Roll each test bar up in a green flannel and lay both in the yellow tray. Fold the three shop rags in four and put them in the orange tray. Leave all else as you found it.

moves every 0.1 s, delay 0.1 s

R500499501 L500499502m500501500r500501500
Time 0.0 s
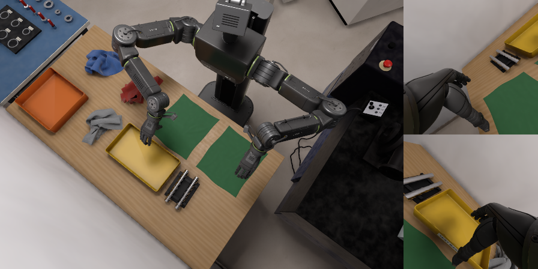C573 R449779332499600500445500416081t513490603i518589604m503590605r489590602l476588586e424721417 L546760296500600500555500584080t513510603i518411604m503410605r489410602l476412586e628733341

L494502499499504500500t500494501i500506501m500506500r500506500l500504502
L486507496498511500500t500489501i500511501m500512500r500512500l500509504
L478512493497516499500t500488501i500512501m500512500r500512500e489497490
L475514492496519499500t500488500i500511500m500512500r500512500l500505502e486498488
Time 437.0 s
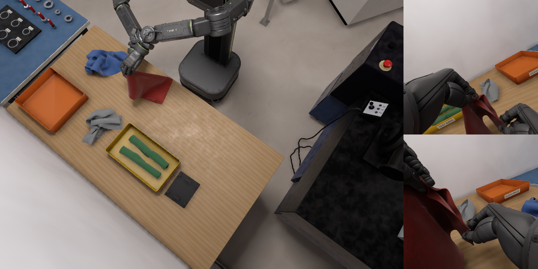C573 R412790411523553419404500473000t513532606i517543606m503542606r489538603l477540592e397764523 L417761406460591487551534579000t505460602i518463604m504448604r490453602l477458592e521715434

Rm501488493
Rt506541474
hold
hold
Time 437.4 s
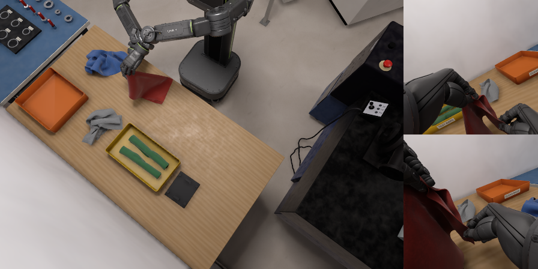C573 R412790411523553419404500473000t512534605i517543606m502543606r489538603l477540592e397764523 L417761406460591487551534579000t505460602i518463604m504448604r490453602l477458592e521715434

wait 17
R501495501501498502500 L504496499500501500500
R501490502502496504500 L507492497501502501500
R500484502503494505500 L510488495502503501500
R501481502503492506500 L512486494503504502500
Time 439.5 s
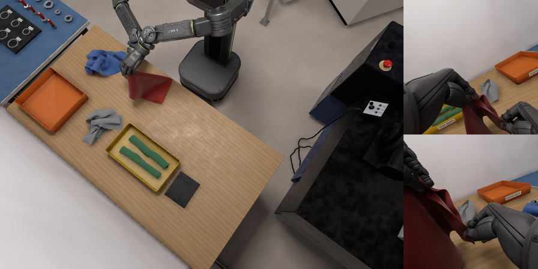C573 R412787411524556420405497469000t512535605i517543606m502543606r489538603l477540592e396762523 L418759406459591488553534578000t505460602i518463604m504448604r490453602l477458592e524715433

R501479502504491507500 L514485493503504502500
R500477502504490508500 L515485492503505502500
R500474502504490509500 L516484492504505502500
R500472503504489509500e497475503 L516483492504505503500
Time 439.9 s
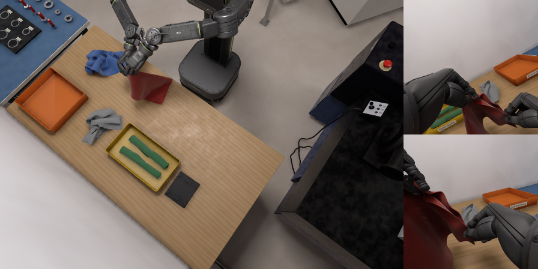C573 R412780412528562426410491458000t512535605i517543606m502543606r489538603l477540592e395755525 L423754403457590494556532576000t505460602i518463604m504448604r490453602l477458592e530714431

R501470503505488510500 L516483492504505503500
R501468502505488510500 L516483492504506503500
R501467502505488510500 L516484492504506503500
R502466501505487510500 L516484492504506503500
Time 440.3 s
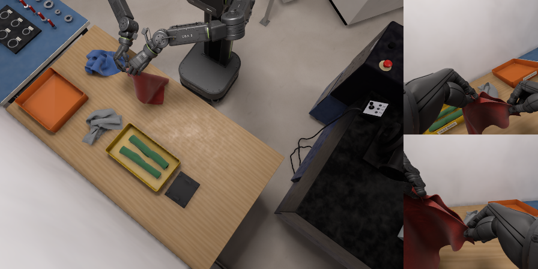C573 R412770413530569434418483445000t513535605i517543606m502543606r489538603l477540592e394746526 L428749400453589502560530574000t505460602i518463604m504448604r490453602l477458592e538714428

R502465501506487510500 L516484492505506503500
R503465501506487511500 L516484492505506503500
R503465501506488511500 L516485492504506503500e513507494
R503465501505488510500 L515486493504506502500
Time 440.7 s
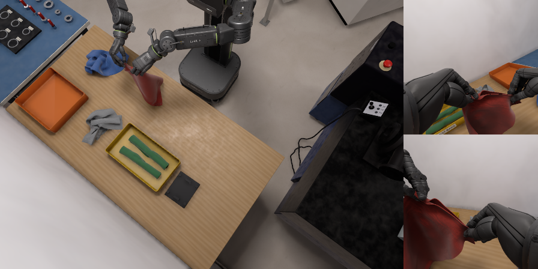C573 R413760413530576443428478434000t513535605i517544606m502543606r489538603l477540592e394739527 L432744398451587509564529571000t505460602i518463604m504448605r490453602l477458592e542716426

R504465500505488510500 L514487494504505502500t513468479r501504498
R505466500505488509500i498476487 L513488495504505502500
R505468500504489509500 L512488495504505503500
R504469500504489509500 L511489495504505503500
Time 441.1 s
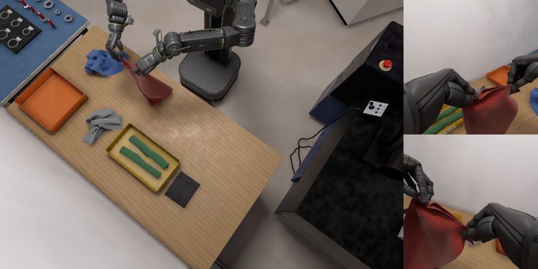C573 R414747413528584453443475422000t513535605i518544606m502542605r489538603l477540592e397730525 L437739396449585517568527568000t505460602i518463604m504448604r490452602l477458592e547719424

R504471499504490508500e509483492 L510490495503505502500
R504473499504491507500 L509491496503504502500r500504498
R504476500503492506500 L508493497502503501500
R503479500502494506500 L507494498502503501500
